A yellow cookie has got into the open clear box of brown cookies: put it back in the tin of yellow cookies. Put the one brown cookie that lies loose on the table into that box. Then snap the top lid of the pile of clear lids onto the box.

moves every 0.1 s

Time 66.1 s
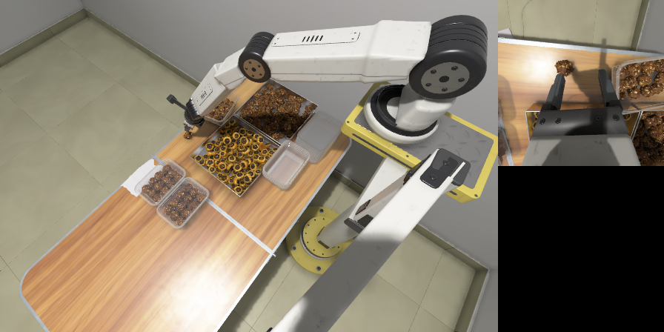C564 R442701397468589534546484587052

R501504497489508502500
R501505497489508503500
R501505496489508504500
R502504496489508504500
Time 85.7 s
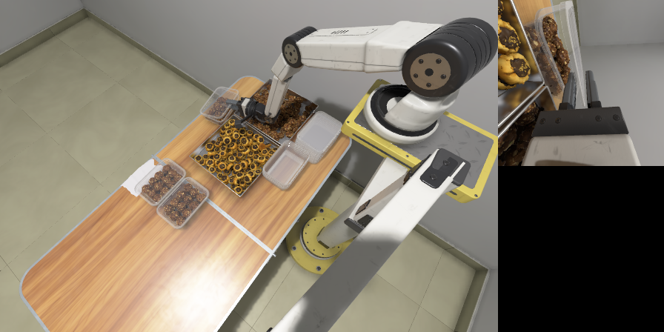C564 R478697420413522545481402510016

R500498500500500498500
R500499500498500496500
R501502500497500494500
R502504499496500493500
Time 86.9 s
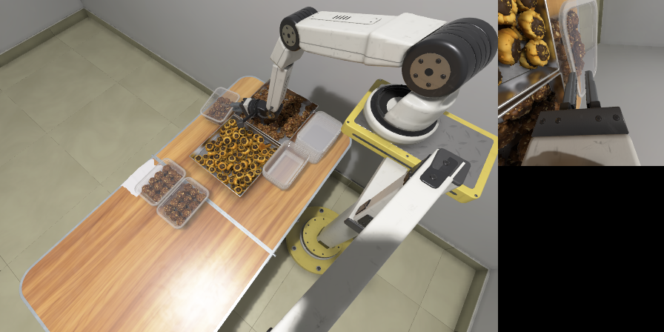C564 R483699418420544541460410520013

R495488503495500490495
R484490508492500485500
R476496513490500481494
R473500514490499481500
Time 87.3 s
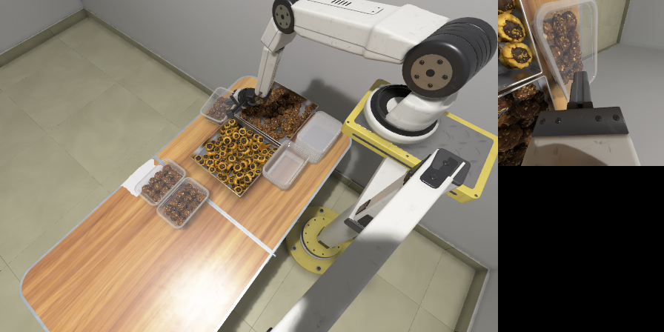C564 R475696422433566535441425530000

R475501513491499483500
R481504511494500489500
R487506508497500495500
R493507504499500498500
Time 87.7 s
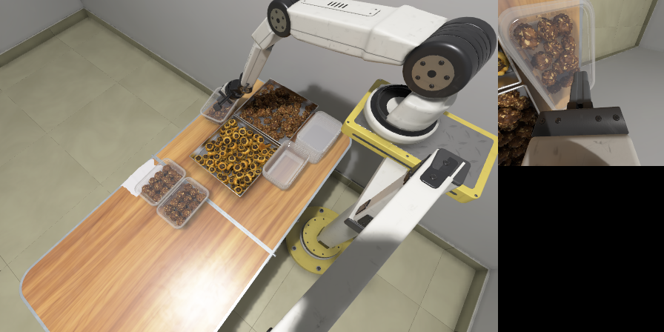C564 R468698426442576529432436534000

R495504502
hold
hold
hold
R501504500
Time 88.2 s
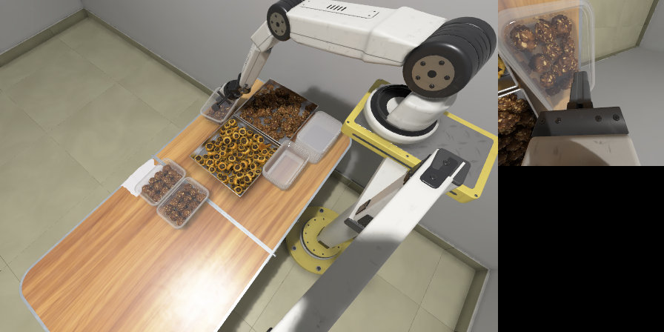C564 R467699426443577529431436534000

R502508500
R502509499
R501507499
R500506500
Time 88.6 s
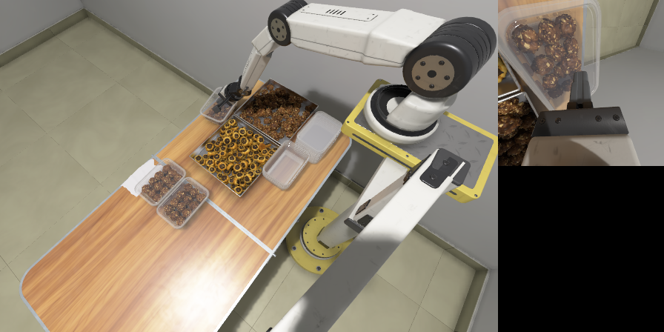C564 R467702426442576529432435534000

R500508500
R500509499
R501511499
hold
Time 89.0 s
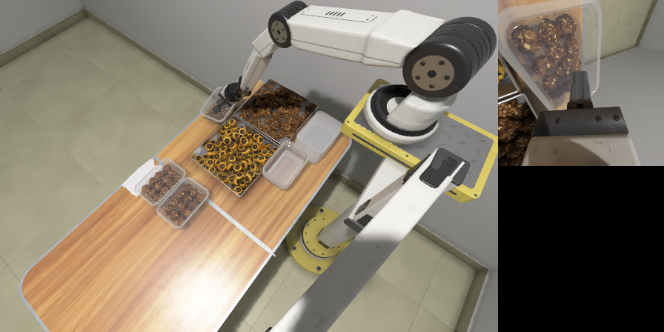C564 R467702427442576529432435534000

hold
hold
R501500499
R502490498499500499524
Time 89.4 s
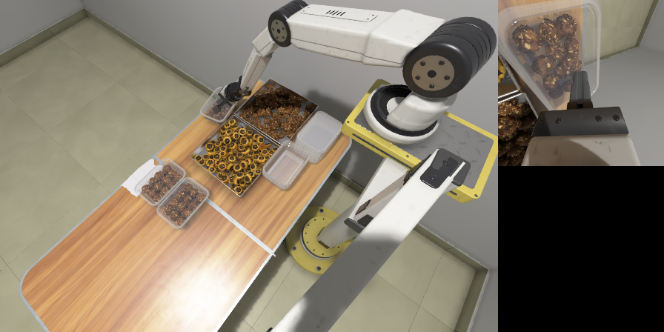C564 R467702426442576529432435534000

R505476496
R508464496500500500540
R512462495501500500533
R513465494500500500528
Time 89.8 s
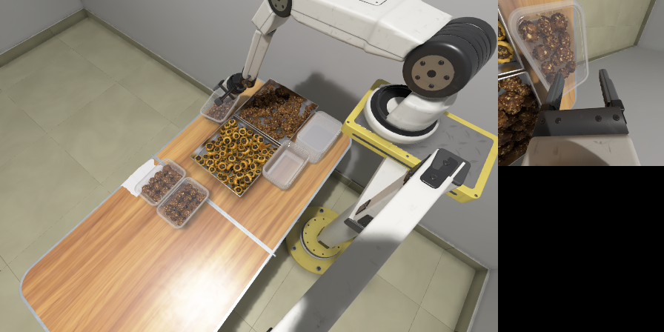C564 R472688424443576529432436534064

R511473494
R507482496
R504491498
hold
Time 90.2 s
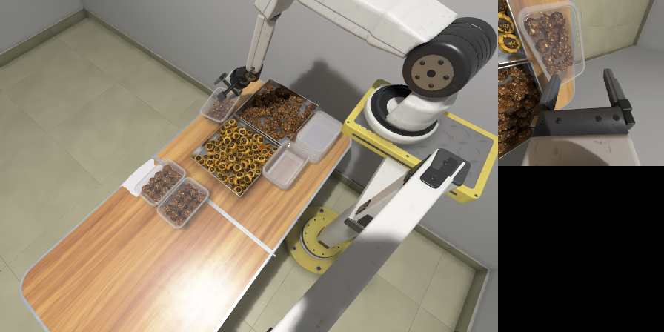C564 R474681423443577529432436535068

hold
hold
hold
hold
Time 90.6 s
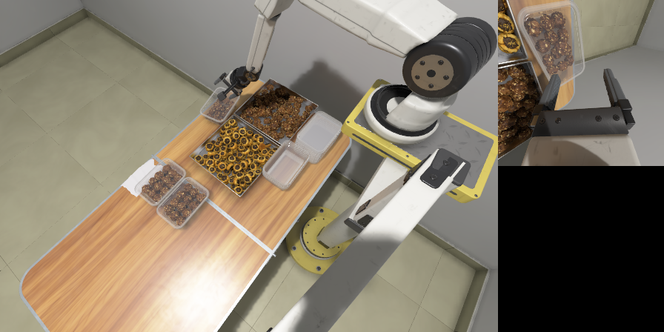C564 R474681423443577529432436535068

hold
hold
hold
hold
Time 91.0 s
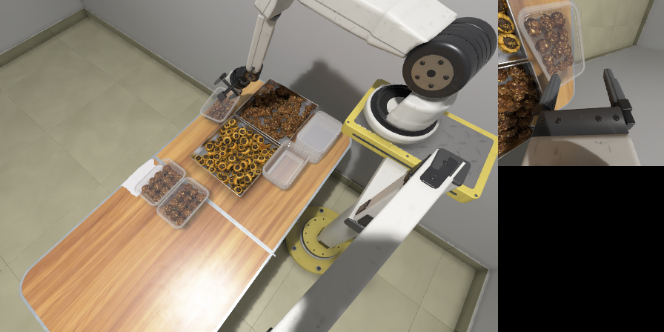C564 R474681423443577529432436535068

done
